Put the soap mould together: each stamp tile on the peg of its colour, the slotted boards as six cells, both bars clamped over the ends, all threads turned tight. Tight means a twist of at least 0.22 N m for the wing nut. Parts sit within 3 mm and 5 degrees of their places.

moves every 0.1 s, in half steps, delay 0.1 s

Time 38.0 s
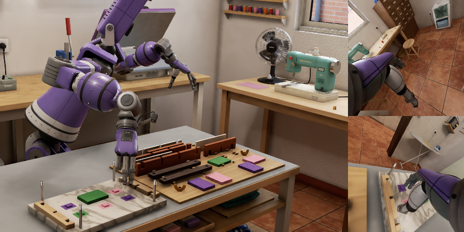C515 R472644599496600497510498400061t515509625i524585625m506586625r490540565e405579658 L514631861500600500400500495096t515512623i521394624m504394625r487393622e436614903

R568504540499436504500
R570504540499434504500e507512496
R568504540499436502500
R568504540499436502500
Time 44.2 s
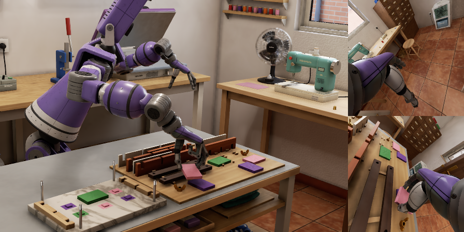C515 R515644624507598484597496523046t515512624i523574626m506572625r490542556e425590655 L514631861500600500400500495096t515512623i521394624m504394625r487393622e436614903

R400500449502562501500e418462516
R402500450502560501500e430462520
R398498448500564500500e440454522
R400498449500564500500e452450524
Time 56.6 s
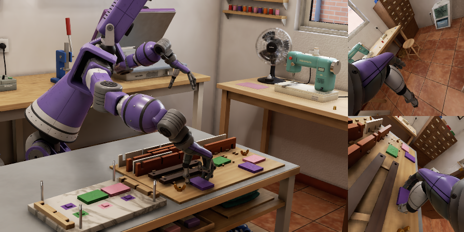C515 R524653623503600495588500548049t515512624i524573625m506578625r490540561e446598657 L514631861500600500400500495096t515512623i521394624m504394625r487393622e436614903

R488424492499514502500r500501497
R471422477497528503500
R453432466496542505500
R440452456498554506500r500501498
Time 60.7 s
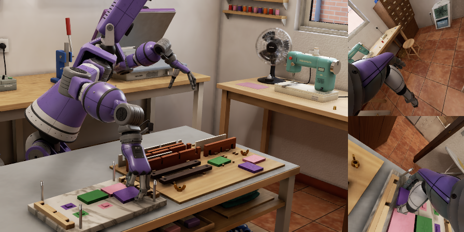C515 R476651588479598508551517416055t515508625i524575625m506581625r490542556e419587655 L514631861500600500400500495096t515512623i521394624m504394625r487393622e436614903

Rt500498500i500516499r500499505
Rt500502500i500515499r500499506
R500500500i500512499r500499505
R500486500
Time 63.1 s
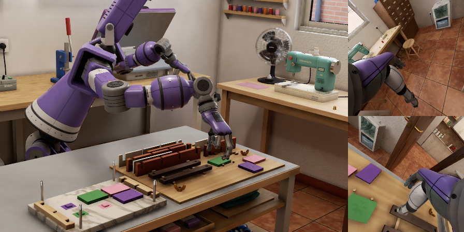C515 R544640649492600502564506424064t515507625i523587626m506586625r490540566e454598660 L514631861500600500400500495096t515512623i521394624m504394625r487393622e436614903

R596520587498494493500
R597520590498494493500
R594522587498494493500
R587522581500494494500
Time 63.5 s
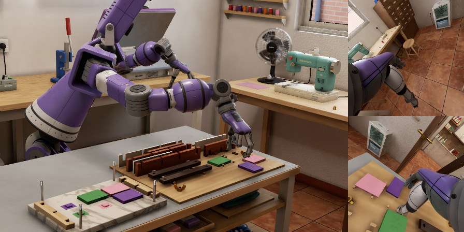C515 R564644668496600501567503426064t515507625i523587626m506586625r490540566e472603671 L514631861500600500400500495096t515512623i521394624m504394625r487393622e436614903

R577516567500496494500
R558512552499496496500
R536508533
R518504516499498498500
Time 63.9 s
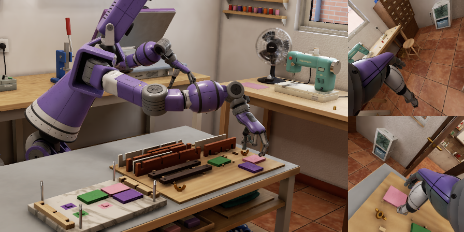C515 R578647681499600500570501428064t515507625i523586626m506586625r490540566e486605684 L514631861500600500400500495096t515512623i521394624m504394625r487393622e436614903

R507502506499500498500
hold
hold
R499510498
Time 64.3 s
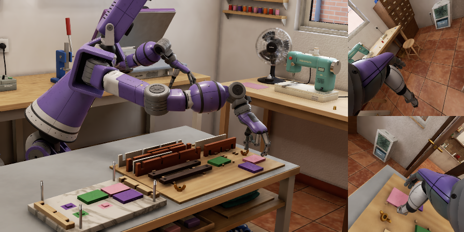C515 R579648682500600500570500428064t515507625i523586626m506586625r490540566e488606687 L514631861500600500400500495096t515512623i521394624m504394625r487393622e436614903

R498522499
R498530499
R500532500e496508499
R500528500e498508499
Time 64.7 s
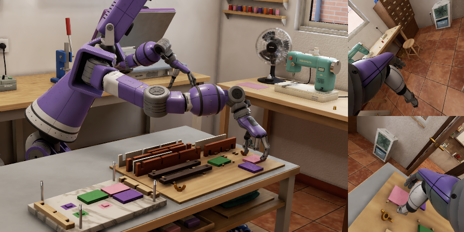C515 R579652682500600500570500428064t515507625i523586626m506586625r490540566e487607686 L514631861500600500400500495096t515512623i521394624m504394625r487393622e436614903

R501520498e498504499
R500512500
hold
hold
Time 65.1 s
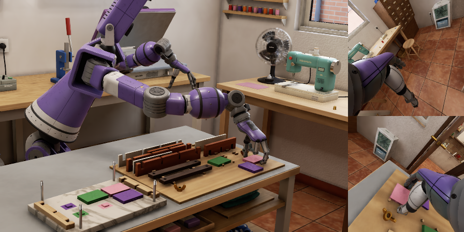C515 R579655682500600500570500428064t515507625i523586626m506586625r490540566e487608686 L514631861500600500400500495096t515512623i521394624m504394625r487393622e436614903

Rt500501500i500498500m500497500
Rt500504500i500496500m500495500
Ri500496500
Ri500496500m500495500
Rt500504500i500496500m500495500
Rt500504500i500495500m500495500
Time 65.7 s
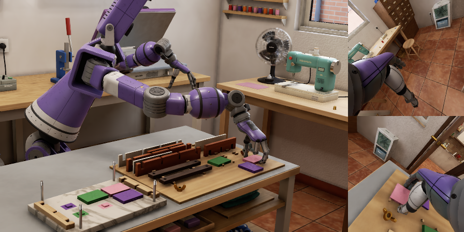C515 R579655682500600500570500429058t515509625i523583626m506581625r490540566e487608686 L514631861500600500400500495096t515512623i521394624m504394625r487393622e436614903

Rt500504500m500495500
Rt500504500i500495500m500495500
Rt500505500i500495500m501500500
Ri500495500m500501500
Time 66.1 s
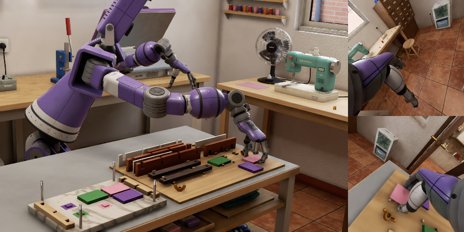C515 R579655682500600500570500428052t515511625i524579626m506576625r490540566e487608686 L514631861500600500400500495096t515512623i521394624m504394625r487393622e436614903

Rt501500500i500494500
Ri500494500
Rt501504500i500498500m500498500
Rt500511499i499496499m500496499r500501498
Rt500517498i499494498m500493498r500500497
Ri499493498r500500497
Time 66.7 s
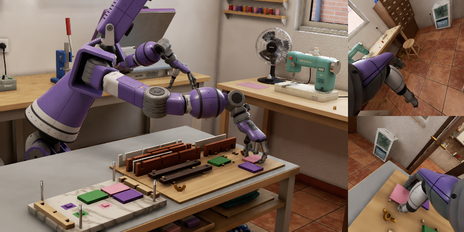C515 R579655682500600500570500428049t515512625i524577626m506576625r490540566e487608686 L514631861500600500400500495096t515512623i521394624m504394625r487393622e436614903

R499502498t501516498i500492499m500493499r500500497
R499494498r500500497
R500482500r500500497
R500466500t500515498r500500497
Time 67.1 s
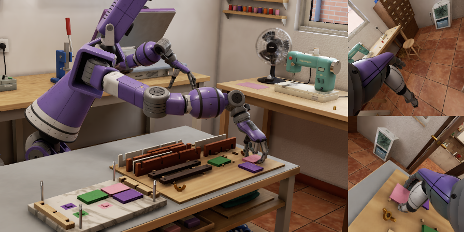C515 R579655682500600500570500428047t515514624i524576625m506576625r490540561e487608686 L514631861500600500400500495096t515512623i521394624m504394625r487393622e436614903

R500456500
R500460500r500501497
R501472502
R499488502
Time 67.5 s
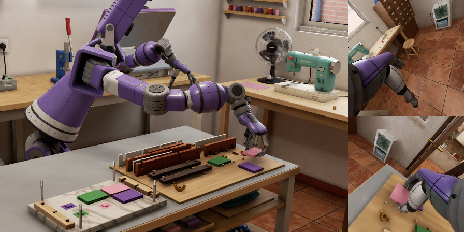C515 R579648682500600500570500428047t514514624i524576625m506576625r490541558e487605686 L514631861500600500400500495096t515512623i521394624m504394625r487393622e436614903

Rt501515498i499492499m500492498r500501499
hold
hold
B498498497
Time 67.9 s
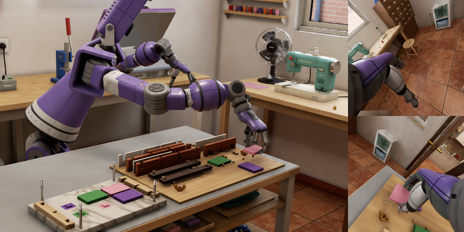C515 R579646682500600500570500428047t514514624i524576625m507576625r490542556e487605686 L514631861500600500400500495096t515512623i521394624m504394625r487393622e436614903

B492492488
B484485474
B476477462
B469472453
